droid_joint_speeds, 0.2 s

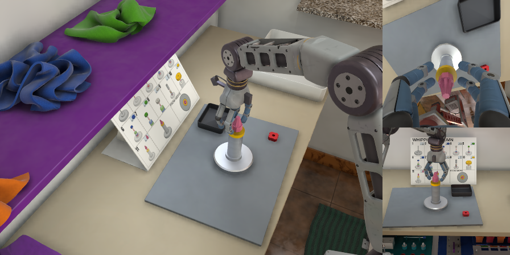R joints 45 27 90 0 63 74, 705 -412 1020, 0 1 -100, -49 -87 -1, 47, tips 19 -31 147, 18 32 147, -18 32 147, -18 -32 146. Torso joints 369. Base. Camera 669 422 1821, 14 -69 -71, -98 -19 -1

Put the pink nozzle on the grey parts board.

[0.05, 0.01, -0.01, -0.02, 0.02, 2.03, 0.62, 0.000, 0.000, 0.000, 0.000, 0.000, 0.000, 0.000, 0.000, 0.000, 0.000, 0.000, 0.000, 0.000, 0.000, 0.000, 0.00]
